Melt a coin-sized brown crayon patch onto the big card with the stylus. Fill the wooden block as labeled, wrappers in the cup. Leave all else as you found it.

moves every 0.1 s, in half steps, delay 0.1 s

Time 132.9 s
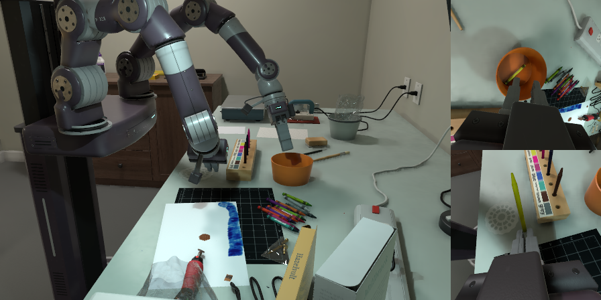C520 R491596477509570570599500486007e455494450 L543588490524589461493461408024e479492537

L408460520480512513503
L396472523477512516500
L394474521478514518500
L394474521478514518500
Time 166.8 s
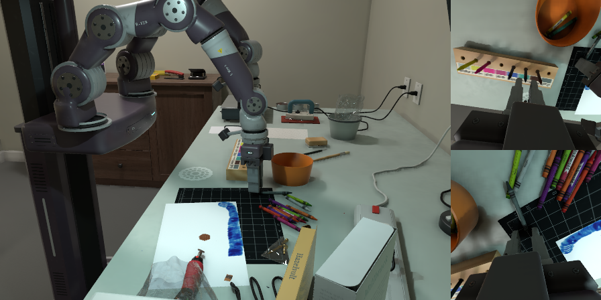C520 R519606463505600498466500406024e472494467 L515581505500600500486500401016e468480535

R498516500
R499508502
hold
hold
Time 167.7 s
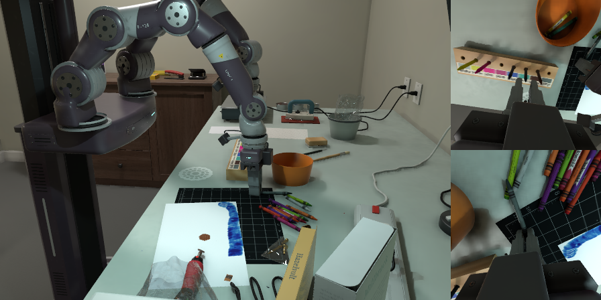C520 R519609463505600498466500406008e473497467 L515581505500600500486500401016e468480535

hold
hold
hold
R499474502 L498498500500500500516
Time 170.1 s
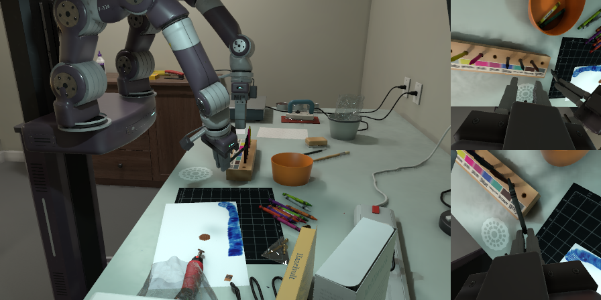C520 R497594477510588546571526434008e454486459 L508576506497597476486476404032e463473543

R488492511513470485500 L467470502463500507500
R489490513512470483500 L467468502464500504500
R489490513512472481500 L466468504464500504500
R489490513512472481500 L464468504463500507500
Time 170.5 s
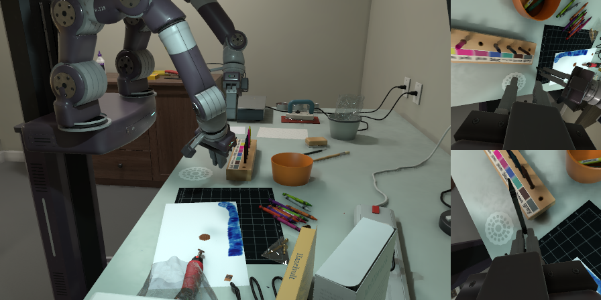C520 R494593479509583556587521455008e452487457 L502569506494587451488451414032e458469551

R491490513514472480500 L466468502463500507500
R491492513513472478500 L470476497466500504500
R490490511513474476500 L475490492474502504500
R490490511513476476500 L483512481484502504500
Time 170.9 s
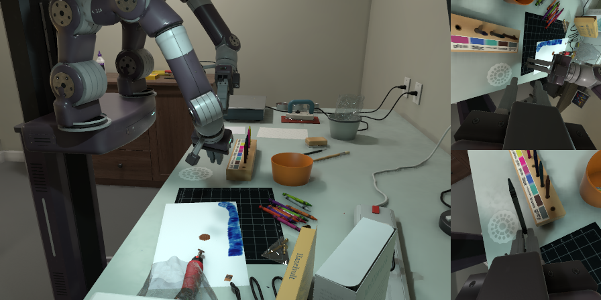C520 R493591481509576564596511473008e452489456 L496565506491574433490433427032e456469556

R490492511511478479500 L488528476492500502500
R493494506507486486500 L494522485
R497496503
L498498500
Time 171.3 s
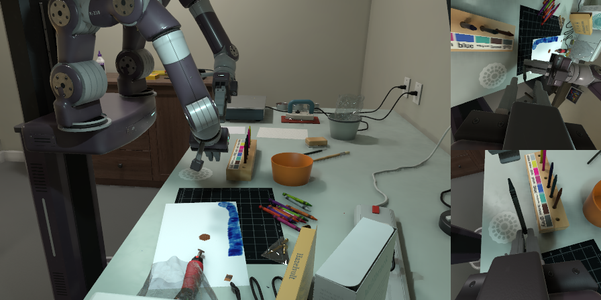C520 R491590483510570570599500486008e451491455 L494569503490571430491429430032e460472554

hold
L498500499500500500497
L497514486
L496526474502500500495
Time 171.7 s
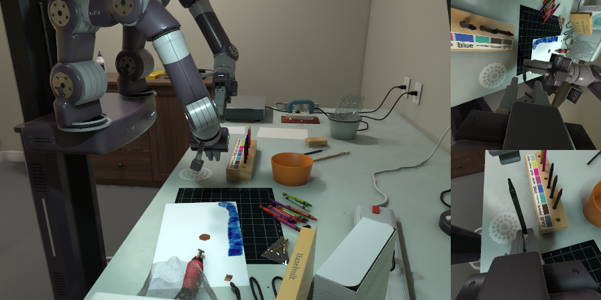C520 R491590483510570570599500486008e451491455 L494570502490571430491429430028e459472554

L494532468
L492534467502500500497
L494532468
L495530472501500498500
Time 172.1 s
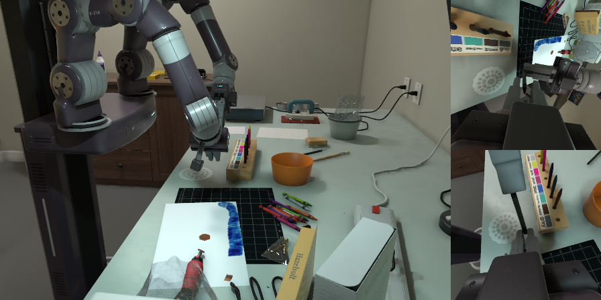C520 R492590483510570570599500486008e451491455 L493577495490572431490430429022e463476549

L496518482
hold
L498498500500498500500
L499498502500498500484
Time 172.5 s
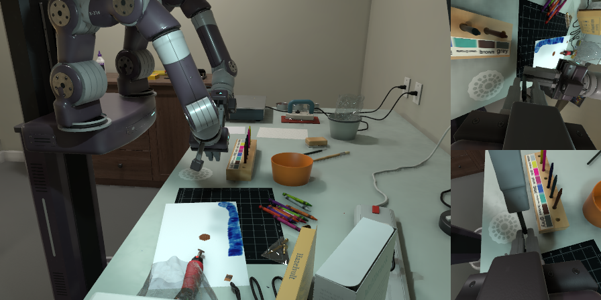C520 R491590483510570570599500486008e451491455 L493580492491572432490431428022e464479546

hold
hold
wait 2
L499494504
L500488508
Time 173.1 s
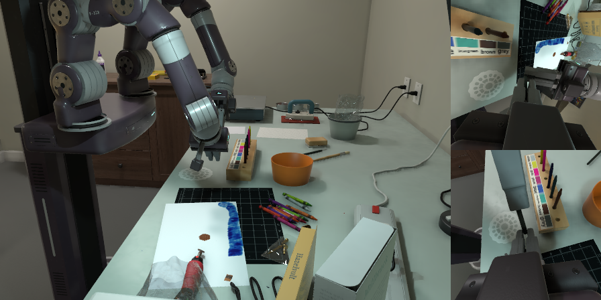C520 R491590483510570570599500486008e451491455 L493581492491573432490431428009e464479546

L498486511
R498504499 L499482513
R496508493 L500478518
R497514486 L501474522
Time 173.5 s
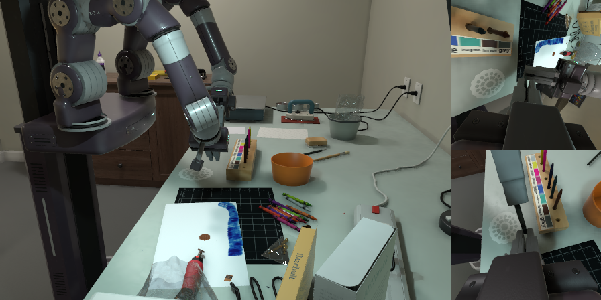C520 R491590483510570571599500486007e451491455 L493579494491573432490431428008e463478548

R496518484 L502472526
R496518484 L502472526
R496516484 L502472526
R495516487 L502474524
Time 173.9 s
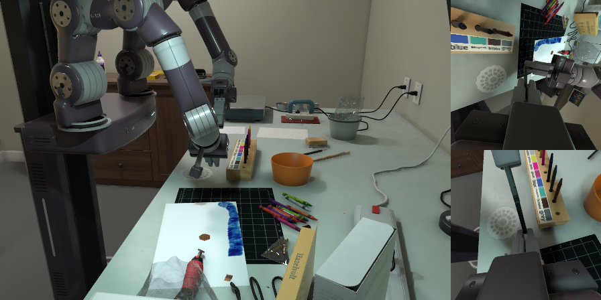C520 R491593480510570571599500486007e452494452 L494573499491572431490431428008e461474552

R496508491 L500480518
L507488511502500500500
L538500495509496494500
L572510481516492490500
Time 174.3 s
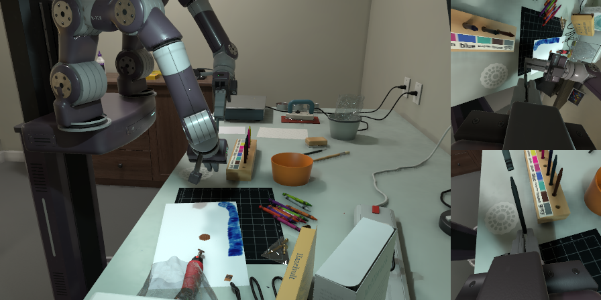C520 R491596477510570570599500486007e453495451 L495569503491572432490431428008e459472554

R500500502 L587514477518490488500
L591516476517488486500
L591514476519488483500
L591512476519488483500
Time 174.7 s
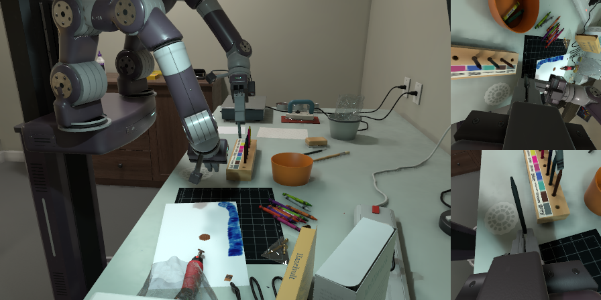C520 R491596478510570570599500486007e453495451 L515573497503582442490443419008e467476547

L591512476519486483500
R498498500 L591514478519486483500
L591514478519488483500
L586512480517488484500
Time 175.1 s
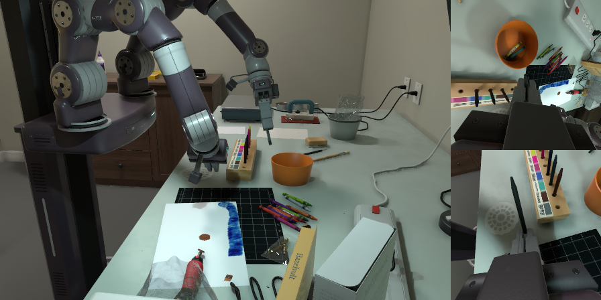C520 R491596478510571570599500486007e453495451 L532575493515587453492454412008e473481542

L553506487510492489500
L518500496502496493500
hold
hold
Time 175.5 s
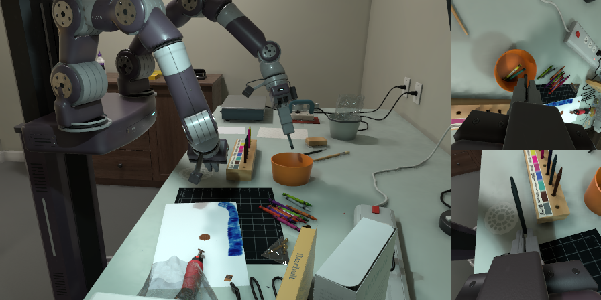C520 R491596477510570570599500486007e453495451 L544577490524589461493462408008e477487538

L498524500500500500500
L500552500
L500562500
L500556500500500500516
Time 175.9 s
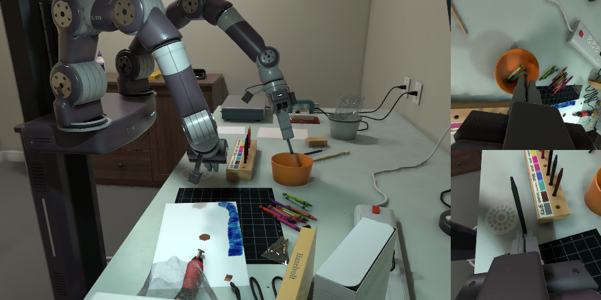C520 R491596477510570570599500486007e453495451 L544585490524589461493462408008e480492536

L499534502
L497510503500500498500
hold
L496492501
